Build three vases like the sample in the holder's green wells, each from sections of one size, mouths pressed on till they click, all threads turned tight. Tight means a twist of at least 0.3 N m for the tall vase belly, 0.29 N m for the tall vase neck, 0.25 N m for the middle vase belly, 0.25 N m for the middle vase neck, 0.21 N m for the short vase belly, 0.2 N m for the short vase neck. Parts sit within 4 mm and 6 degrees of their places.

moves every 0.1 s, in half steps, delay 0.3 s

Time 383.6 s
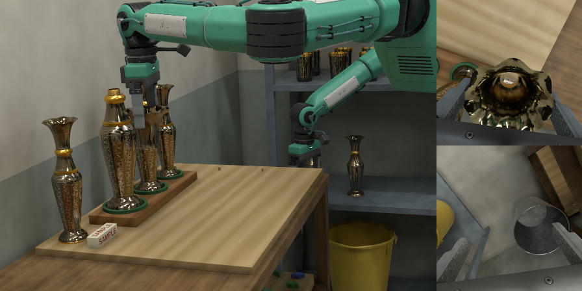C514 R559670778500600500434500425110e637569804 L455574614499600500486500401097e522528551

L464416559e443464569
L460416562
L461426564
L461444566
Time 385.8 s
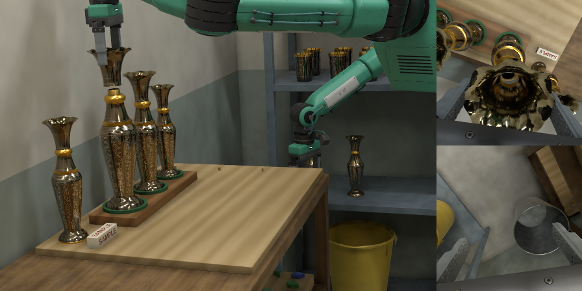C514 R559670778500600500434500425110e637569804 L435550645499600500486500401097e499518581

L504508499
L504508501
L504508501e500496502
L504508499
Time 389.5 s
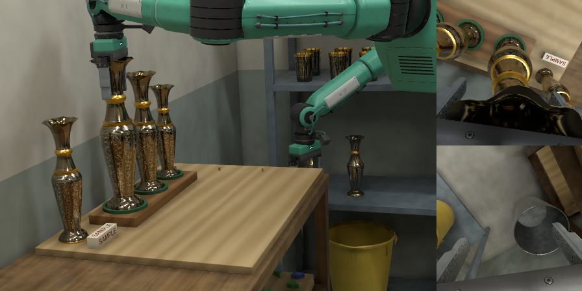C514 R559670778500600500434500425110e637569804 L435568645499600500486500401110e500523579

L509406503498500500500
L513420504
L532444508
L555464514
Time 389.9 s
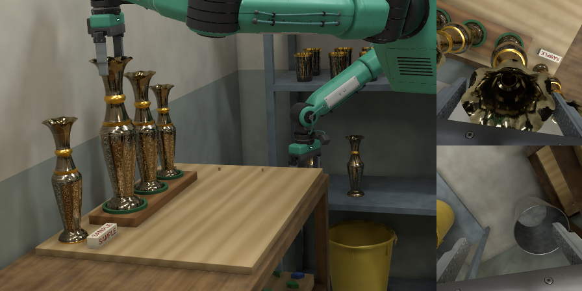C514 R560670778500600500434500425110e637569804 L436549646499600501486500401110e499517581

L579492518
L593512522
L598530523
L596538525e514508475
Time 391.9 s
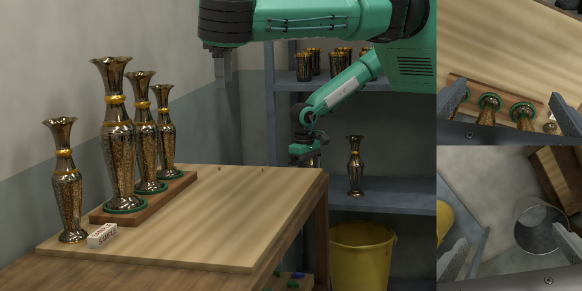C514 R559670778500600500434500425110e637569804 L499569662499600499486499401110e505523571

hold
hold
hold
hold
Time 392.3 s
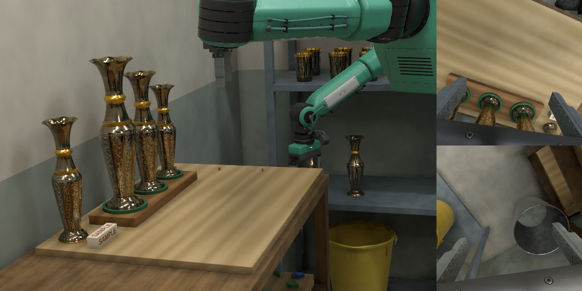C514 R559670778500600500434500425110e637569804 L499569662499600500486499401110e505523571

hold
hold
hold
hold
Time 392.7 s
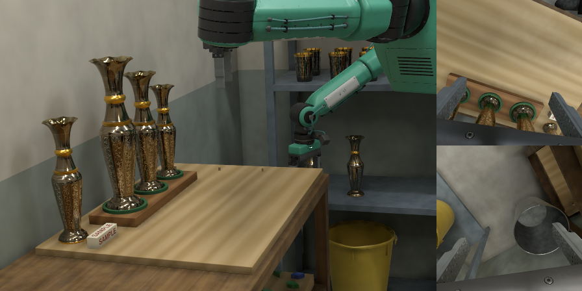C514 R559670778500600500434500425110e637569804 L499569662499600500486499401110e505523571

done
